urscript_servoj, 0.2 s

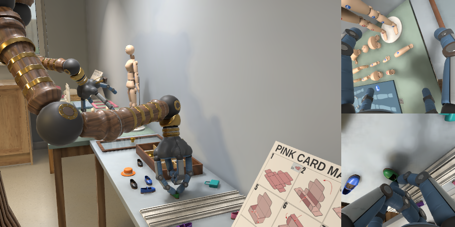R joints 64 45 -97 99 30 -102 121, 603 -363 27, 0 -30 -96, 7 -95 29, 0, tips 0 35 114, 11 0 175, -1 -8 139, -11 0 176. L joints 107 69 -129 144 8 -81 165, 447 467 180, 52 35 -78, 45 -89 -10, 195, tips 0 110 179, 110 0 179, 0 -110 179, -110 0 179. Torso joints 459. Base. Camera 278 -1301 500, 30 93 -21, 95 -31 0
servoj([1.1230, 0.7806, -1.6867, 1.7278, 0.5296, -1.7772, 2.1124]) # right
rq_move(255) # right
set_thumb([0.000, 0.035, 0.114]) # right
set_index([0.011, 0.000, 0.175]) # right
set_middle([-0.001, -0.008, 0.139]) # right
set_ring([-0.011, 0.000, 0.176]) # right
servoj([1.8681, 1.2060, -2.2523, 2.5170, 0.1384, -1.4188, 2.8803]) # left
rq_move(0) # left
set_thumb([0.000, 0.110, 0.179]) # left
set_index([0.110, 0.000, 0.179]) # left
set_middle([0.000, -0.110, 0.179]) # left
set_ring([-0.110, 0.000, 0.179]) # left
set_torso([0.459])
set_base([0.000, 0.000, 0.0000])

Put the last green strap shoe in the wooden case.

set_thumb([0.000, 0.034, 0.121]) # right
set_index([-0.004, 0.000, 0.165]) # right
set_middle([0.000, -0.016, 0.128]) # right
set_ring([0.004, 0.001, 0.166]) # right
set_base([0.000, 0.000, 0.0003])
